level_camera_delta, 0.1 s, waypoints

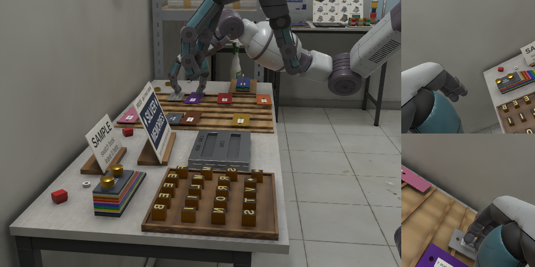R -42 367 1478, -8 100 1, -99 -8 15, 52, tips 21 22 153, 30 94 154, 6 94 155. L 61 124 644, 0 100 0, 100 0 5, 119, tips 22 14 152, 30 -130 154, 6 -130 154. Base. Camera 415, 0 34 94, 100 0 0

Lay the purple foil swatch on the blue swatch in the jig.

R527497501499500493499t500501500i500500500m500500500 L500500501500501500500 B500500500
